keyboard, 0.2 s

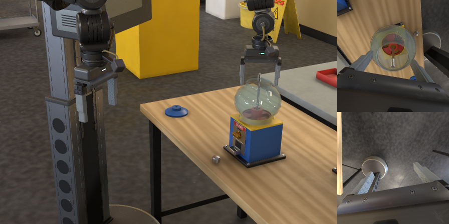R -176 522 1181, 0 100 0, -50 0 -86, 110. L 308 628 1647, 0 100 0, -100 0 8, 104. Camera 909, 0 41 91, 100 0 0

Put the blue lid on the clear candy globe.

L> r15
